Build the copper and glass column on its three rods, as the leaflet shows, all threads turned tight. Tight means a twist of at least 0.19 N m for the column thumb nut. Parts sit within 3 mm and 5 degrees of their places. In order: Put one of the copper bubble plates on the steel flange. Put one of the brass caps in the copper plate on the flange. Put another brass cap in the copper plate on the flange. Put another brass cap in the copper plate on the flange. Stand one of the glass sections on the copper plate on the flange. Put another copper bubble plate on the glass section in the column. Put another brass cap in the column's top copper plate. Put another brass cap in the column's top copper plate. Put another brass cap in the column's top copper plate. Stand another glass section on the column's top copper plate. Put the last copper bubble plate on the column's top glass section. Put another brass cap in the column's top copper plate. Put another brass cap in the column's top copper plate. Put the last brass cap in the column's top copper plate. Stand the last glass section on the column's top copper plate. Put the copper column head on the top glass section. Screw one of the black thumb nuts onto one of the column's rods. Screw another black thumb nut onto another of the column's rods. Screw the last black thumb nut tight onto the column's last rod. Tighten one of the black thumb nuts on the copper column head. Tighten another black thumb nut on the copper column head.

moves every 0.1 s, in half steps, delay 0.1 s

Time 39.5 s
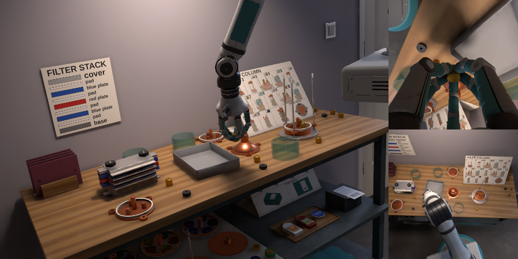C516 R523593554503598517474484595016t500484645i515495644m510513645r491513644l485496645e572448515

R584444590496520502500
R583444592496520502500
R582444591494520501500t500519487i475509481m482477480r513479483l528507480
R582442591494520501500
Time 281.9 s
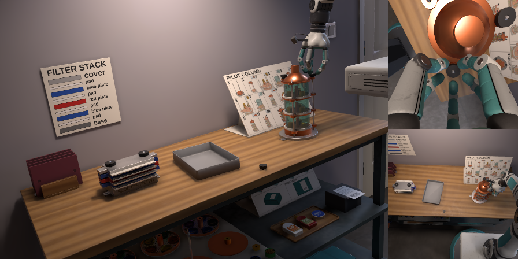C516 R611560626484599499556510582034t500475647i524493646m514520647r485520646l476492646e649433553

R501516498516412501500
R501508498507452500500
R501500498
R501498498500498500500i501499501
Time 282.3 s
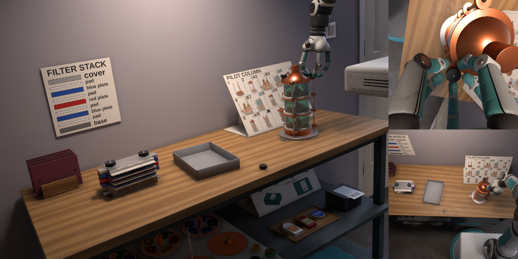C516 R611563626484599499501501600034t500475647i523493646m514520647r485520646l476492646e648433555

hold
hold
Ri502499501
hold
Ri503499501
R502500497
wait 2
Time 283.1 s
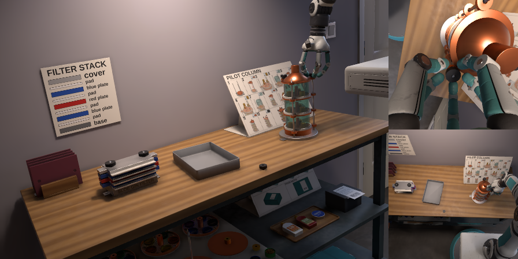C516 R611563626484599499500501600034t500475647i523493646m514520647r485520646l476492646e648433555

hold
R501498498t500503500i499500501m498497500r502498500l502501501
R503498499500502500500t500505500i496501501m497495500r503496500l504501501
R503498499500504500500t500505500i496501500m497495500l504502500
R503498499498514499500t500502500i498501500m499499500
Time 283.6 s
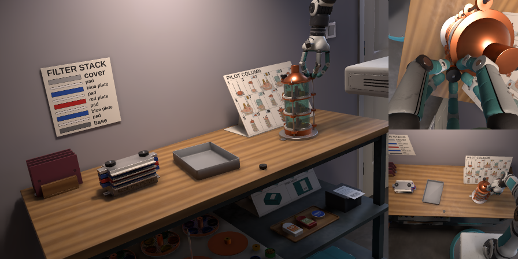C516 R611563626484599499501501600027t500478647i521493647m513517647r487518647l478493647e648433555

R501498498494546498500t500506497i492503496m494493495r505494496l509503496
R501498498488580497500t500510494i486505492m490487491r509488492l515505492
R501498498485598497500t500508496i489504494m491489493r507490494l512503494
R501498498484602499500t500509495i488504492m489487491r507488492l514504492
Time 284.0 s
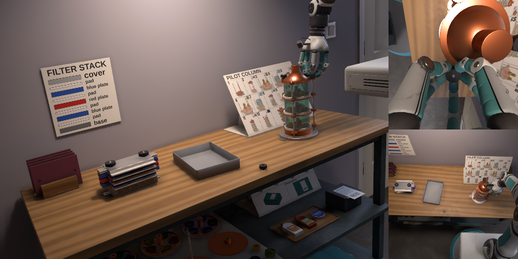C516 R611563626485599499541507591022t500482646i517495645m512515646r489516645l482495646e648433555

R504496498486602500500t500512493i484505490m487485489r509485490l517505489
R502496497486602500500t500514492i483506489m486484487r511484488l519506487
R502496497486602500500i482506489m486484487r511484489l520507487
R502496497486602500500i481506488m485484487r512483488
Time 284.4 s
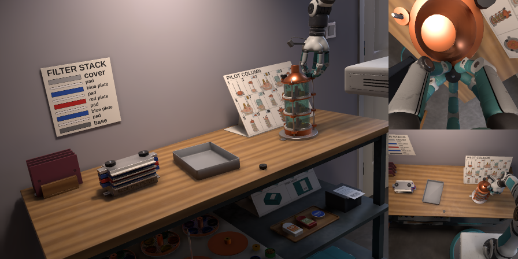C516 R611563626485599500592514537020t500482645i516495645m512514645r489515645l483494646e648433555

R502496497483602501500t500515491l521508486
R499496497483602501500
R500496496482602498500t500515491i482506489m485486489r510485489l519509487
R500496496484602499500m485487489
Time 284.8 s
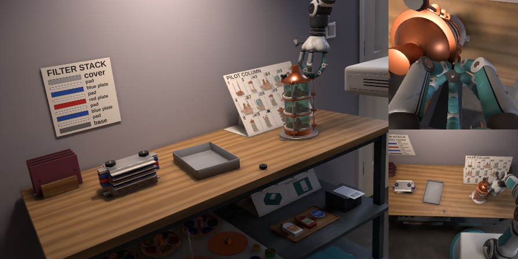C516 R611563626485599500592514463020t500482646i516495644m512513645r490515645l483494646e648433555

R500496496484602499500
R500496496486596500500
R500496496490560501500i484505491l520508486
R500496496496522502500
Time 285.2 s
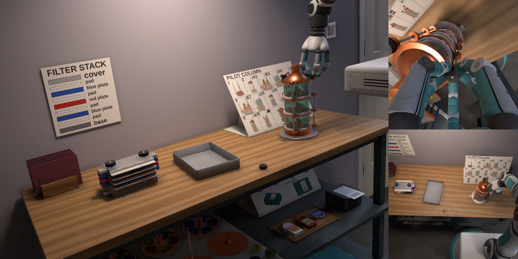C516 R611563626486599500545507411020t500482646i516495644m511513645r489515645l482494646e648433555

Rr512483487l521509485
R500496496499500502500
hold
Rt500511494i487504494m489489493r509487491l517507490
R500494496t500504498i495501498m496496498r503495497l506502497
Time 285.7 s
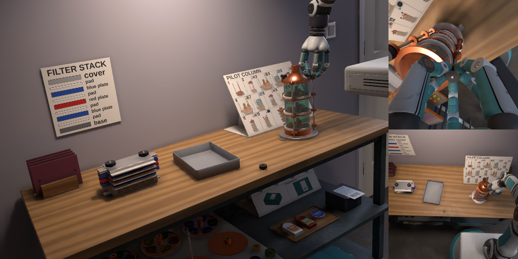C516 R611563626486599500541506409020t500482645i516495644m511513645r489515645l482494646e648433555

R500492496t500499500i501500500m500500499r500501500l499500500
R500486496m500500499
R502480497t500500499m500501499r499501499
R506468499t500500499i499500499r499501500l499500499
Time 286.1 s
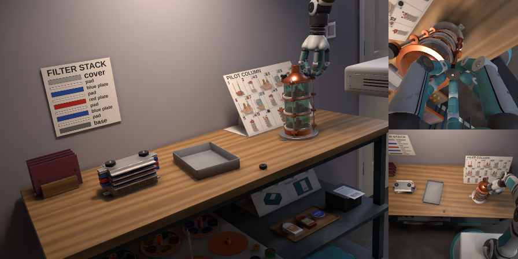C516 R611561626486599500541506409024t500479646i519494645m513515645r489516646l481493647e648433554

R507460497500498500500t500498500i501499499m501502500r498503500l497499500
R501458487500490500500t500495501i504499501m502504501r497503501l495498500
R494460472503478499500i505498502m502505502r497503501
R484470447506460499500t500497500i505499502r498503501
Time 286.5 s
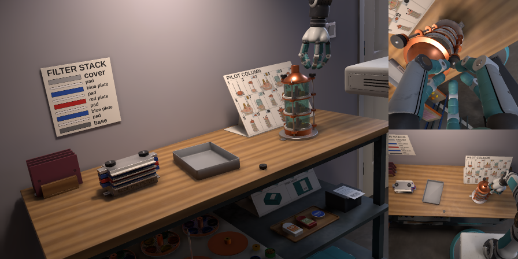C516 R611553624486599499546506411029t500477646i520493645m514517645r486519646l478492646e650431549

R477482425508444498500m501503501
R473492416509436497500t500499500
R473498413508432495500
R471500412507430497500
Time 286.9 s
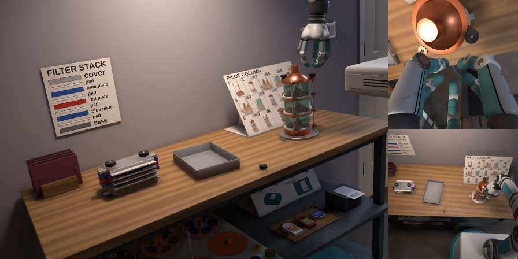C516 R606550608488599500578510438035t500475646i523493646m515521647r485521646l476492646e653428537

R468502413506430499500
R465508418506432499500i501499500
R460514422507432497500
R454524427507432497500
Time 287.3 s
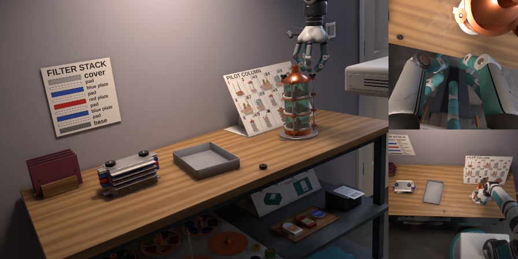C516 R598552590490600500599510486035t500474646i524492646m515521647r485521646l476492646e656427529

R449532431504432498500
R442542439504432498500
R434548443504432498500
R429556447502430497500
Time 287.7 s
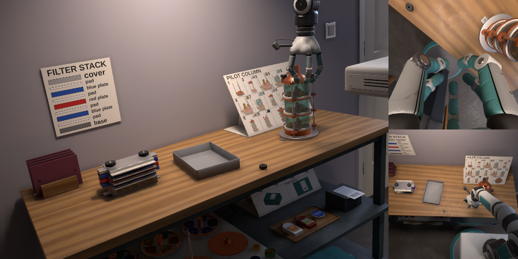C516 R586560576493600501593506537035t500474646i524492646m515521647r485521646l476492646e652427530

R426560449502430497500
R424562451503432499500
R424562451503432499500
R427560450501432498500
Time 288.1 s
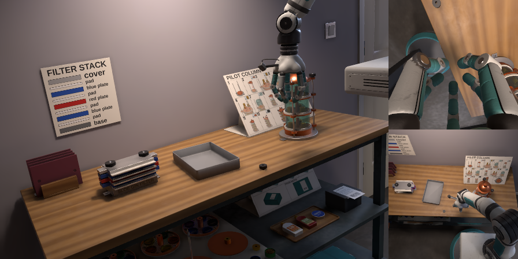C516 R570573564496600500562502579035t500474646i525492646m515521647r485521646l476492646e635431536

R427560450501432498500
R424562451501432498500
R426562452501432498500
R431558453498434499500
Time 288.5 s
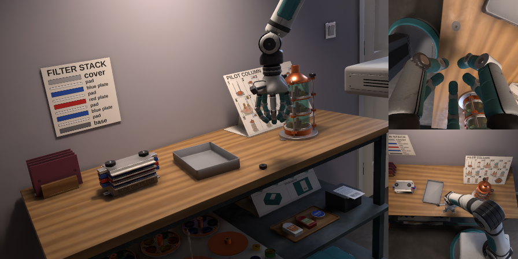C516 R554586554499600501515500599035t500474646i525492646m515521647r485521646l476492646e615440537

R439554458498442499500
R461548472500462500500
R481538485500480500500
R496520495
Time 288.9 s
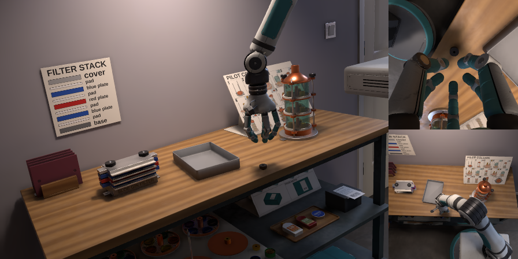C516 R542598546501600500479500598035t500474646i525492646m515521647r485521646l476492646e601451535

R501506498
hold
hold
hold
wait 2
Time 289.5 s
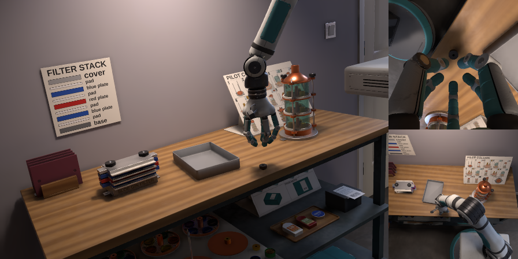C516 R542600546501600500477500597035t500474646i525492646m515521647r485521646l476492646e598453535

R502496501
hold
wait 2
R503518499
R504538500
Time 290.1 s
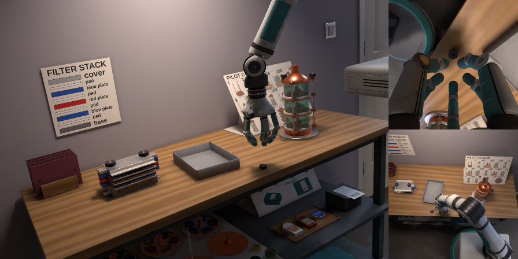C516 R542600546501600500477500597035t500474646i525492646m515521647r485521646l476492646e598453535

R504556500
R502564501
R502564501
R503556499501498503500
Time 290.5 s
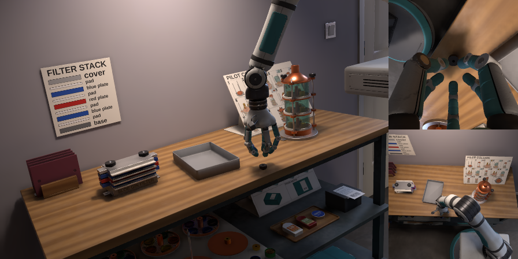C516 R542611546501600500477500597035t500474646i525492646m515521647r485521646l476492646e592460537

R503544499
R503530499
R503516499
hold
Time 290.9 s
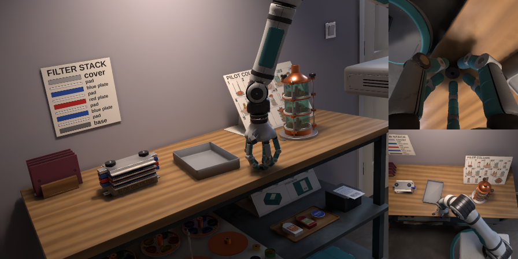C516 R542621546500600500477500597035t500474646i525492646m515521647r485521646l476492646e587467538

hold
hold
Rt500503500i498501500m498497500r502498500l502501500
Rt500504500i497501500m497496500r503496500l504502500
Rt500504500i497501500m497496500
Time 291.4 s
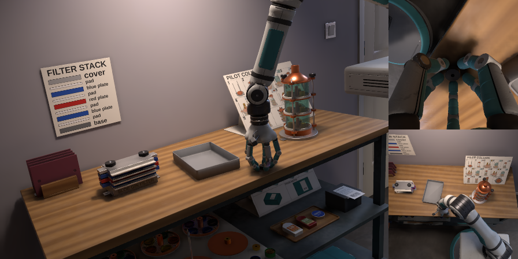C516 R542622546500600500477500597032t500476646i524492646m514520647r486520646l477492646e587468538

Rt500504500i496501500m497496500r503496500l504501500
R503498499500498500500t500503500i496501500r502497500l504501500
Ri496501500
Rt500507497i491503496m493491494r506491495l509503495
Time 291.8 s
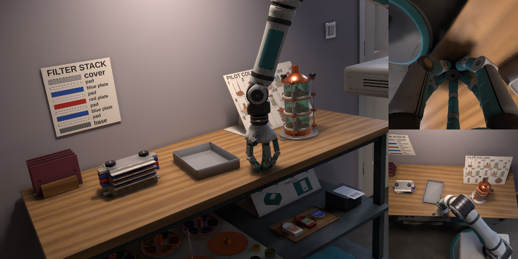C516 R542622546500600500476500597024t500480647i519493646m512516647r488516647l481493647e587468538

R503494499t500514492i483506489m487482487r512483488l518506488
R503472502500498500500t500515491i481506487m486480485r513482486l521507486
R507446507500494500500t500513492i485505490m488483487r511485488l517507489
R517422521500474500500t500512493l516507490
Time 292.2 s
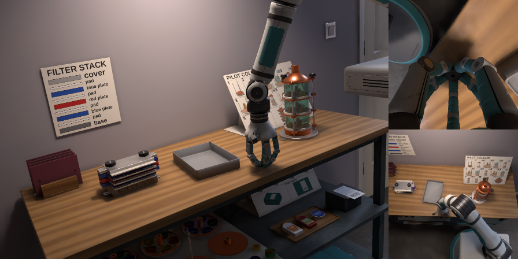C516 R542618547500600500474500597020t500482645i517495645m511515646r490514646l483493645e588466538

R528412535500452500500t500513492i484505490m487482487r511484488l517508489
R534420546500438500500t500515491i482506488m486481485r512483487l519508487
R536436552500430500500t500516490i480506487m485480484r513482486l520509486
R537448553501428498500t500517490m485479483r513481485l521509485
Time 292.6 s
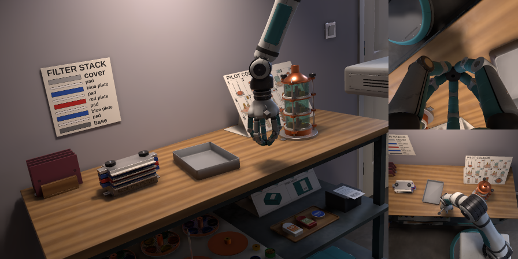C516 R548602555499600500441500581020t500482645i517494644m511515646r490514645l483494645e599454540

R537450553501426498500i479507486m484478482r514480484l522510485
R539448554500426500500t500518490r514479484
R539448554500426500500
R540448552501426498500
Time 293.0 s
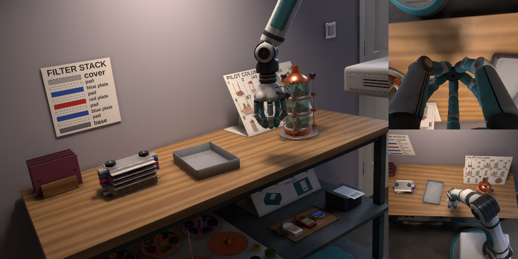C516 R555591566499600500408499539019t500482645i517494644m511515646r490514645l483494645e609446544

R538448551501426498500
R537448553500426500500t500517490m485478483r513480485l521510486
R539448554500426500500i480506487m485479483
R539448554501426498500t500516490r513481485l520509486
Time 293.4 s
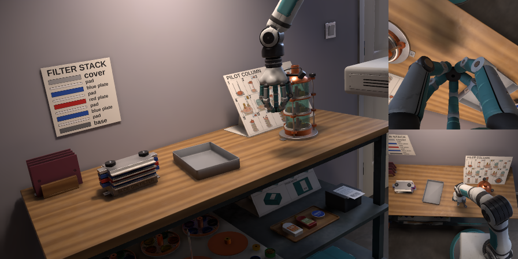C516 R563580578499600499401499485020t500482645i517494644m511514646r490514645l483494645e619440546

R540450552501426498500
R540450552500426500500i481506488m485479484r512481486l520509487
R539448554500426500500
R537448553502426501500t500517490i480506487m484478483r513480485l521510486
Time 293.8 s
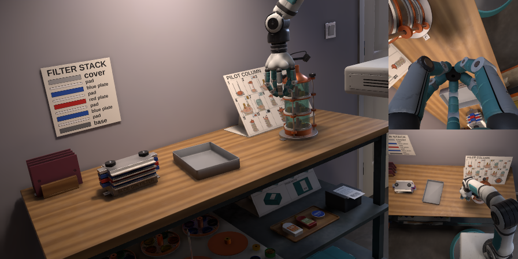C516 R571569589500600499424499435020t500482645i517494644m511514646r490514645l483494645e629436546

R538448551503426499500
R539448554501426498500
R539448554500428500500
R537452550500430500500
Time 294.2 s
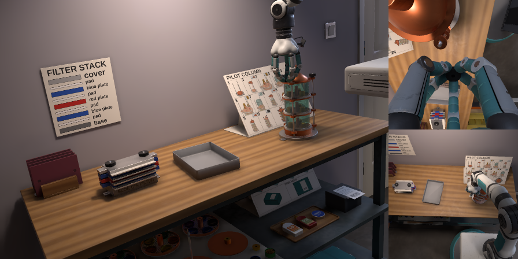C516 R579558601500600500469500405020t500482645i517494644m511515646r490514645l483494645e636433546

R533458545500436500500
R526480533501452498500
R517502521501470498500
R509508508500486500500
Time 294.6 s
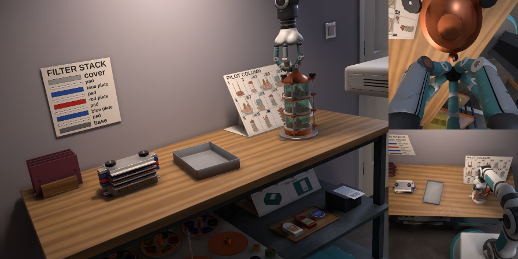C516 R585552610500600500509500400020t500482645i517494644m511515646r490514645l483494645e640432546

hold
hold
R504498498
hold
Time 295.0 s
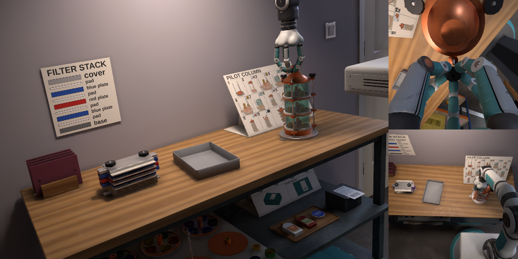C516 R585553611500600500513500401020t500482645i517494644m511515646r490514645l483494645e640432547

hold
R503510499
R504520500l520510486
R504522500
R503516499
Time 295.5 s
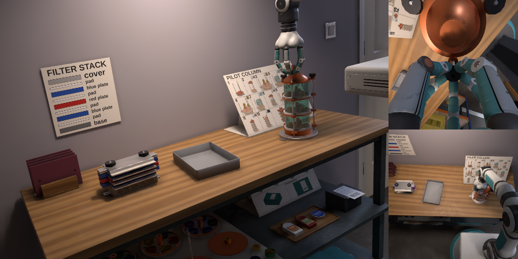C516 R585555611500600500513500401020t500482645i517494644m511515646r490514645l483494645e639433548

R504512498
R504508498
R503508499
R503508499
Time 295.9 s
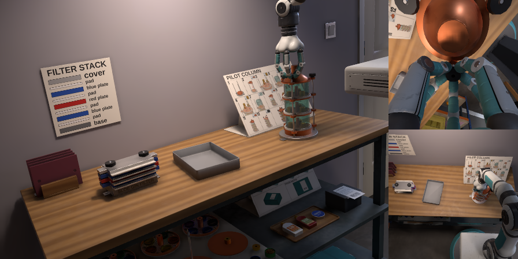C516 R586559611500600500513500401020t500482645i517494644m511515646r490514645l483494645e638434549

hold
hold
hold
R503508499
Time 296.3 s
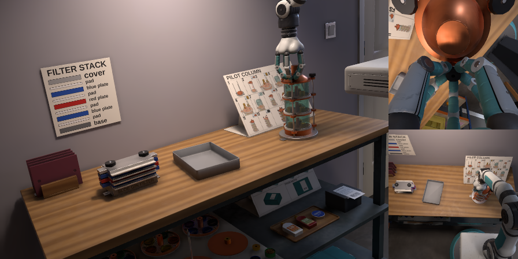C516 R586560611500600500513500401020t500482645i517494644m511515646r490514645l483494645e637434550

R503514499
R503510499502502501500t501517490i480505488m484477482l520511487
R503502499502504501500
R501502498507512497500
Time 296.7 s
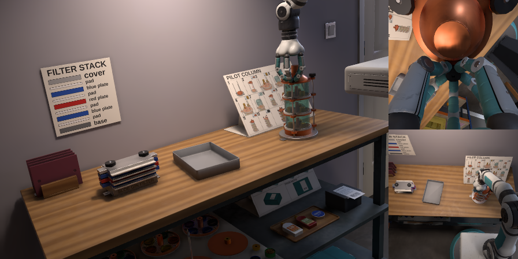C516 R586562611500600500512500401020t500482645i517494644m511515646r491515645l483494645e637434551

R501502498513522494500
R500500496519532493500t501517490i481506488m484478482r511480486l519509487
R500500496520546494500
R502500497516570501500t501518490i481509488m483480483r508480488l519507488
